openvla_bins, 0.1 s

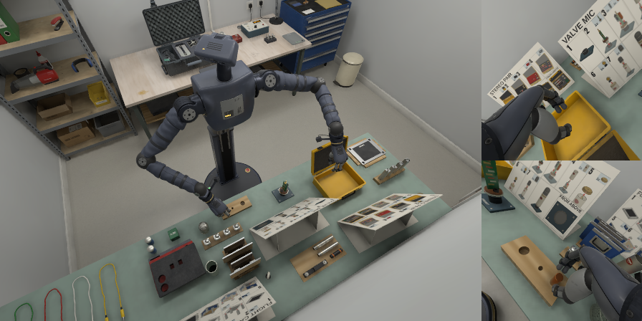R -93 281 1381, 17 43 89, 73 55 -40, 30, tips 15 24 124, 23 69 125, 6 69 125, -10 40 66, -21 39 60. L 514 31 1348, 3 57 82, -29 -78 55, 30, tips 15 -24 124, 23 -69 125, 6 -69 125, -10 -40 66, -21 -39 60. Base. Camera 2153, -3 -57 -82

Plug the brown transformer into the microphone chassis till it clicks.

128 127 128 128 128 128 80 128 128 128 128 128 128 128 128 128 128 128 128 128 128 128 128 128 128 128 128 128 80 128 128 128 128 128 128 128 128 128 128 128 128 128 128 128 128 128 128
